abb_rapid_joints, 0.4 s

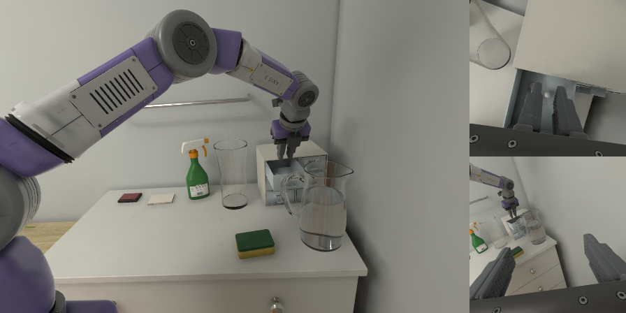R joints 11 20 -11 145 93 68 11, 372 -65 306, 46 88 -10, 88 -47 -8, 94. L joints 33 44 -9 60 140 -55 79, 446 647 197, -8 45 -89, 99 17 0, 19. Torso joints 319. Camera 339 -49 475, -6 93 -37, 100 3 -7
T_ROB_R: MoveAbsJ [10.9,20.3,-10.5,144.9,93.3,68.4,11.3], vmax, fine, tool0;
T_ROB_R: g_MoveTo 94.0;
T_ROB_L: MoveAbsJ [33.0,44.1,-9.4,59.6,140.1,-55.3,79.4], vmax, fine, tool0;
T_ROB_L: g_MoveTo 18.6;
Set_torso [319.2];

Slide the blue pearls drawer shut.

T_ROB_L: MoveAbsJ [33.2,32.7,-8.0,81.2,133.8,-40.4,72.1], vmax, fine, tool0;
